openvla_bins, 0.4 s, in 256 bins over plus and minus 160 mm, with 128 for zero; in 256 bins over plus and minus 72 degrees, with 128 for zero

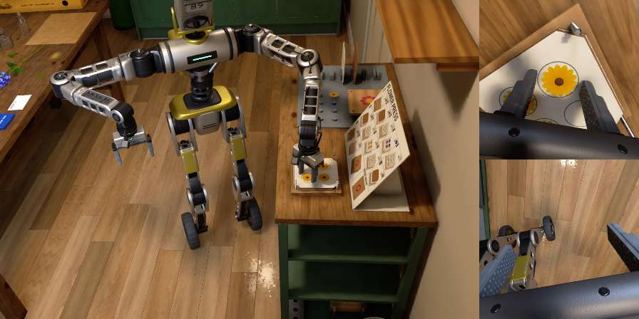R -388 -8 1750, 8 74 67, -95 26 -18, 110. L 249 57 1713, 8 74 67, -65 -47 60, 52. Base. Camera 1253, -8 -74 -67

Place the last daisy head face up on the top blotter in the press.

128 128 128 128 128 128 255 132 92 122 128 123 123 121 128 128 128
